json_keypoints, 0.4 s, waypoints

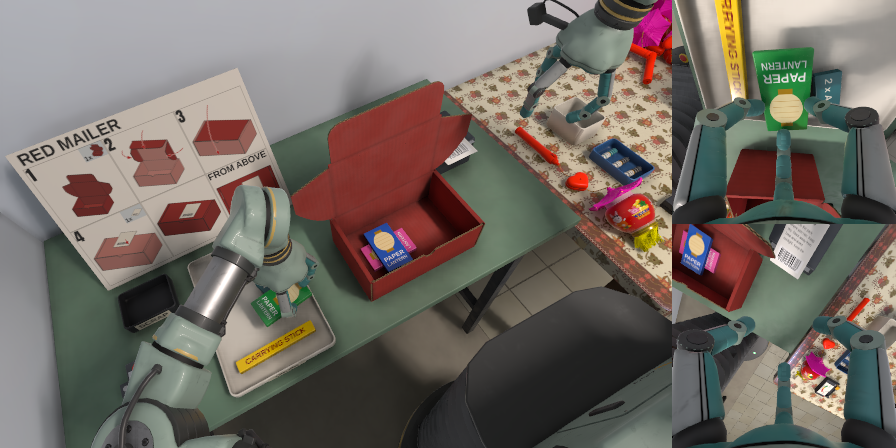R 488 -213 252, 15 15 -98, 5 -99 -15, 74, tips 0 -45 146, 39 23 146, -39 23 146. L 481 292 56, 0 0 -100, 78 62 0, 46, tips 0 35 146, 27 -18 146, -22 -13 144. Base. Camera 163 302 707, 52 -19 -83, -45 -89 -8
{"right": {"points": [469.9, -231.1, 369.3, 485.2, -166.6, 258.9, 490.0, -259.2, 245.2], "thumb": [0.0, -44.8, 146.3], "index": [38.7, 22.6, 146.5], "middle": [-38.7, 22.6, 146.5]}, "left": {"points": [480.8, 292.1, 176.4, 506.9, 312.4, 56.5, 455.5, 271.7, 56.3], "thumb": [0.0, 34.5, 146.0], "index": [26.7, -18.0, 145.7], "middle": [-21.9, -13.2, 144.1]}, "base": [0.0, 0.0, 0.000]}

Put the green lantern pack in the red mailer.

{"right": {"points": [469.5, -232.0, 369.3, 484.9, -167.3, 258.8, 489.7, -260.3, 245.1], "thumb": [0.0, -44.5, 146.4], "index": [38.8, 23.0, 146.6], "middle": [-38.8, 23.0, 146.6]}, "left": {"points": [484.3, 172.2, 236.8, 504.3, 185.8, 116.9, 464.9, 158.7, 116.8], "thumb": [0.0, 26.5, 143.9], "index": [19.1, -10.5, 142.4], "middle": [-19.6, -11.3, 143.3]}, "base": [-0.1, 0.0, 0.001]}
